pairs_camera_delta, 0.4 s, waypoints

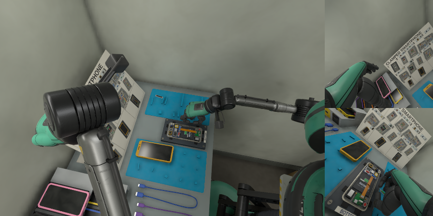R 132 68 823, 0 56 83, -98 -17 12, 5, tips 17 33 107, 18 61 108, 7 43 74, -10 40 66, -21 39 60. L -178 65 393, 1 55 83, 94 29 -20, 96, tips 15 12 123, 21 -106 124, 4 -106 125, -13 -107 122, -28 -104 102. Base. Camera 1617, -1 -55 -84

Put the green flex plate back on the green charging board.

R: position x=-13 y=-32 z=+39 rotation rx=+0.0 ry=+7.0 rz=+10.6 thumb thumb_x=+0 thumb_y=+0 thumb_z=+0 index index_x=+0 index_y=+0 index_z=+0 middle middle_x=+0 middle_y=+0 middle_z=+0 ring ring_x=+0 ring_y=+0 ring_z=-1 little little_x=+0 little_y=+0 little_z=+0 | L: position x=+0 y=+0 z=+0 | base forward=+0 left=+0 turn_left=+0.0
